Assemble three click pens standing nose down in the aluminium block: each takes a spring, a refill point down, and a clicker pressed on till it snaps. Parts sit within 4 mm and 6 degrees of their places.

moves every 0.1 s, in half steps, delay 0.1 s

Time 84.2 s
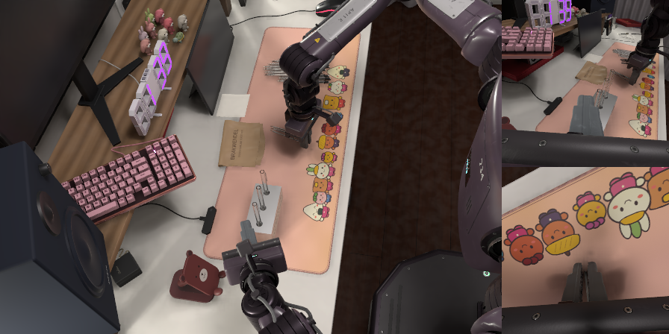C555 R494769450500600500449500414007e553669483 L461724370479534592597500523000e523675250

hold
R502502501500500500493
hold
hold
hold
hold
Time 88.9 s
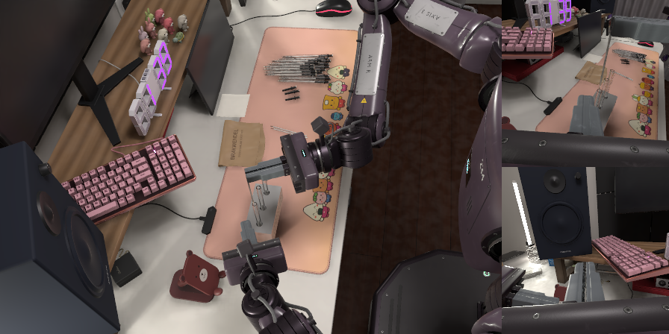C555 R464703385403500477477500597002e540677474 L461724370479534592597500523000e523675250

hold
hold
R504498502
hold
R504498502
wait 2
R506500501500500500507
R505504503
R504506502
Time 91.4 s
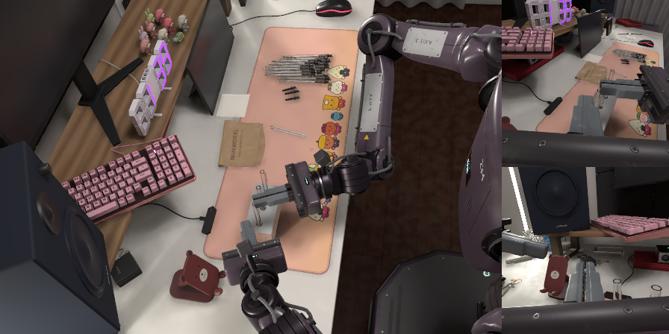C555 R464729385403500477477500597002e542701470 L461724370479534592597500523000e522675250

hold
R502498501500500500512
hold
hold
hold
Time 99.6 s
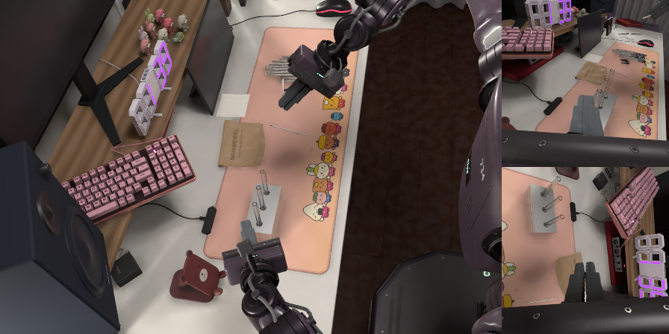C555 R481703426428567483431432524002e581662492 L461724370479534592597500523000e522675250

R477484448461526518500e475498496
R477488448460522517500e471500494
R476490450459520519500e470504493
R477494452459520519500
R479496453457518518500
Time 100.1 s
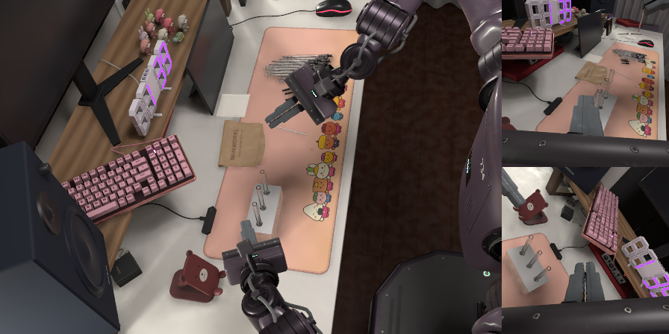C555 R474700412413546480453439563002e572662491 L461724370479534592597500523000e522675250

R481498454455516517500
R482500457455512517500
R483502462455510517500
R487504469455508517500
R489506474458508517500
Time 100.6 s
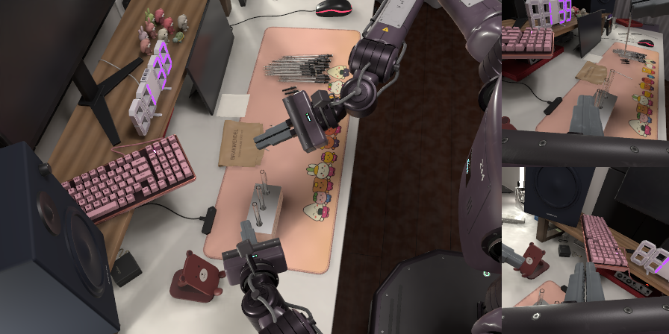C555 R468700400405522478471467590002e564672489 L461724370479534592597500523000e522675250

R491506482458506517500
R493506487460504516500
R496504495470502514500
R501504498480500512500
R503502499489500508500
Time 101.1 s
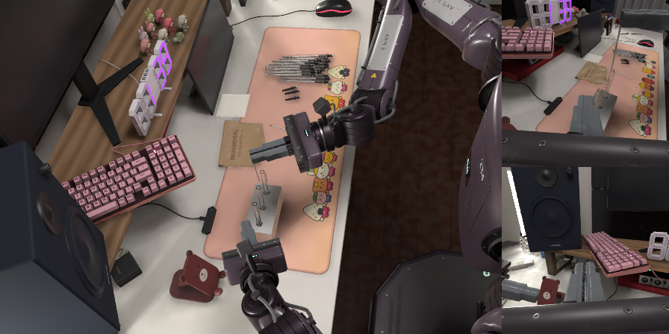C555 R466703396403503477477497597002e555683485 L461724370479534592597500523000e522675250

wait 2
R503498499500500500500
hold
R503500499500500500507
hold
R504502502
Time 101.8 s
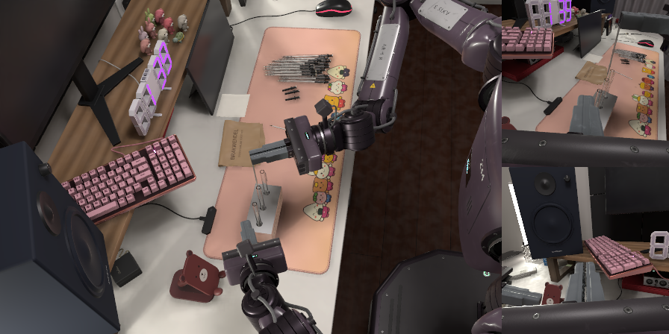C555 R466703396403500478478500597002e554684484 L461724370479534592597500523000e523675250

R504506502
R504510502
R503522499
R503536499
R502550501
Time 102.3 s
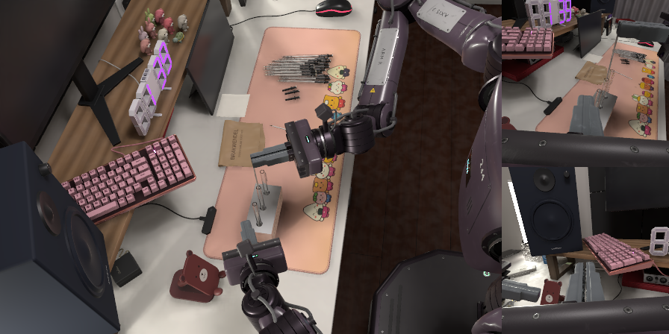C555 R466709396403500478478500597002e553687483 L461724370479534592597500523000e522675250

R502560501
R504562502
R504560500e486526484
R504552500
R503540499
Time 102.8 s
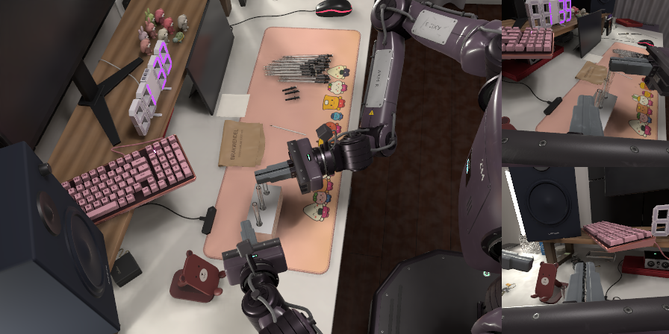C555 R466725396403500478478500597002e550696479 L461724370479534592597500523000e522675250

R502526501
R502514501
R504506500
hold
R502500501
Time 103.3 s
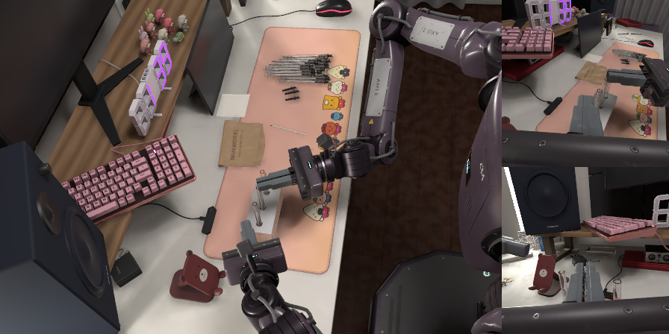C555 R466729396403500478478500597002e550698478 L461724370479534592597500523000e522675250

hold
R502498501500500500512
hold
hold
hold
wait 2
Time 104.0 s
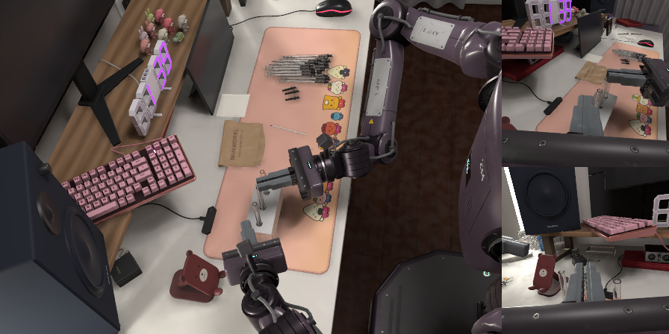C555 R466729396403500478478500597014e550698478 L461724370479534592597500523000e522675250

hold
R510498503508500497500
R524496506517500493500
R529492508535496489500
R528492512555494481500e543448540
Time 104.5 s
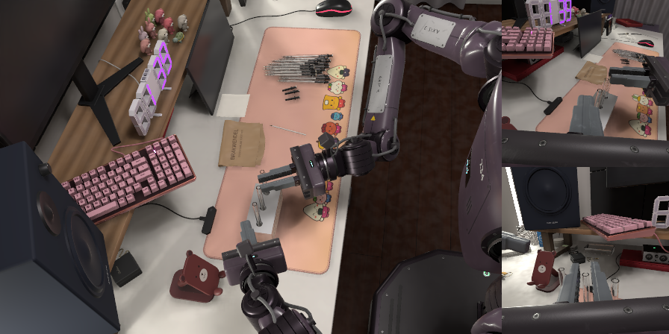C555 R469729396403506478477491597014e553694481 L461724370479534592597500523000e522675250

R524492515560490479500
R523494516555488481500
R520496517548488482500
R519496519546486481495e531442518
R521498524549482480500
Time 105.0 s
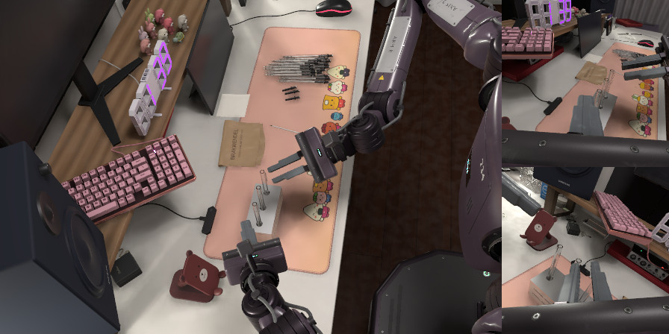C555 R475727401410537479461447575014e564679489 L461724370479534592597500523000e522675250

R521500529549480480500
R523504539549476478500e509452500
R527506552557466473500
R532508566564458468500
R535512576562454467500
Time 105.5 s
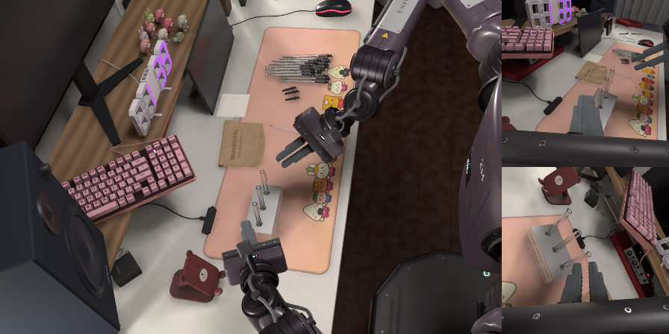C555 R482727414427566482432431526008e570666491 L461724370479534592597500523000e522676250

R537520582558448465500
R537528586554444465500
R534536587548440464500e502482496
R534546587542436461500
R534554583537432463500
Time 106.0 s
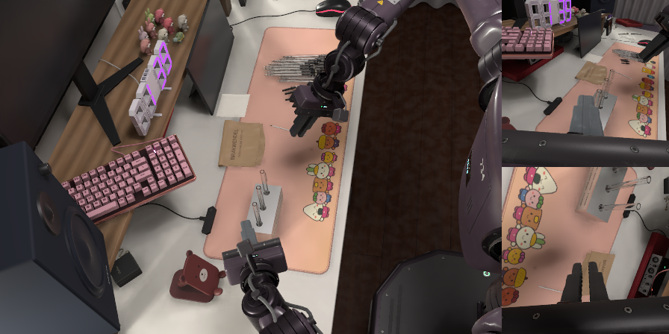C555 R490734436457590490419457461008e574662491 L461724370479534592597500523000e522675250

R532566577531432462500
R527576566526434462500
R520580549519438463500
R513576531513450471500e431500472
R508562515507472486500e455508482
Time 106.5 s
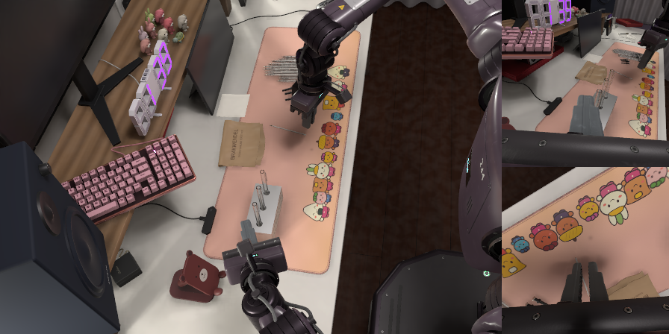C555 R497757454498600499455498411008e560662486 L461724370479534591597500523000e522675250

R505542507e480510492
R505520503500500500500
hold
hold
hold
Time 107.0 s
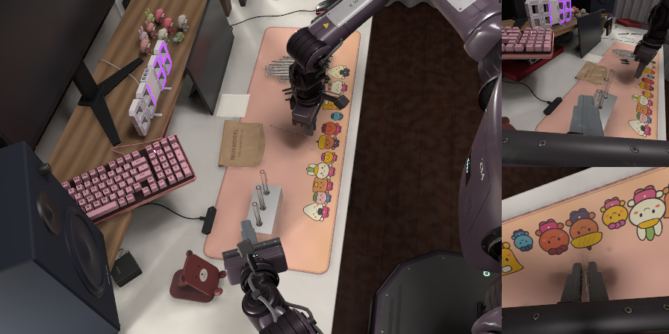C555 R497762455500600500459500409008e558663485 L461724370479534592597500523000e523675250

R493510505
R487522512500498500500
R491526509
R497526505
R500516500
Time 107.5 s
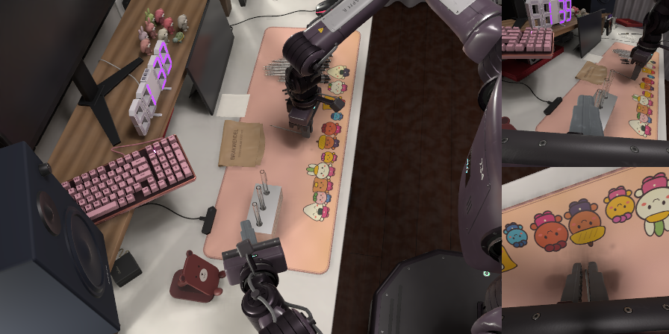C555 R495769457501600500459500409008e556666484 L461724370479534592597500523000e523675250

R503506499
hold
hold
R501502498500500500492
hold
